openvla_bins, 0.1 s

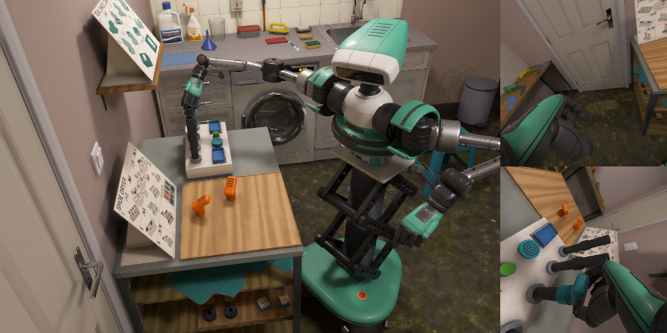R -277 -273 1923, -40 76 51, 5 57 -82, 38, tips 14 20 124, 22 72 126, 4 73 126, -12 64 122, -27 67 110. L 441 209 1190, -7 70 71, 80 -39 46, 29, tips 15 -16 125, 15 -77 126, 7 -44 74, -10 -41 66, -21 -39 59. Base. Camera 1118, -6 -81 -58

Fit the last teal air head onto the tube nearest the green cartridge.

129 127 127 126 123 126 61 126 128 129 128 128 128 128 128 128 128 128 128 128 128 128 128 128 128 128 128 128 78 128 128 128 128 128 128 128 128 128 128 128 128 128 128 128 128 128 128
